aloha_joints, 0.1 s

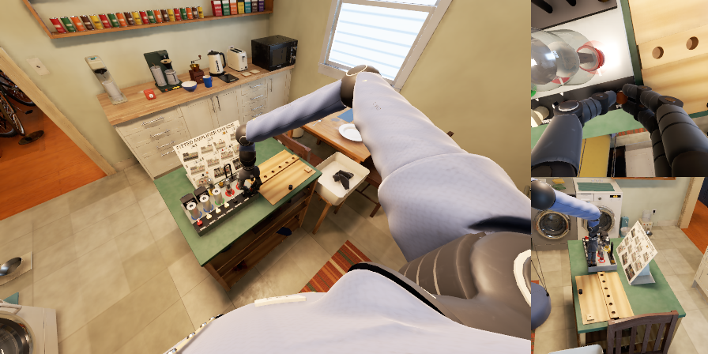R joints 90 28 -119 98 -60 -5 -117, 747 -114 926, 0 0 -100, 11 -99 0, 8, tips 0 -16 176, 15 14 177, -15 15 178. Torso joints 909. Base. Head -17 49. Camera 150 -13 1725, 62 -20 -76, -29 -96 1
[1.572, 0.481, -2.080, 1.712, -1.055, -0.081, -2.037, 0.05, 0.000, -0.016, 0.176, 0.015, 0.014, 0.177, -0.015, 0.015, 0.178, 0.909, 0.000, 0.000, 0.000, -0.294, 0.847]

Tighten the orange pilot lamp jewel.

[1.536, 0.495, -2.021, 1.703, -1.102, -0.102, -1.700, 0.00, 0.000, -0.002, 0.170, 0.015, 0.005, 0.174, -0.015, 0.004, 0.174, 0.909, 0.000, 0.000, 0.000, -0.294, 0.847]
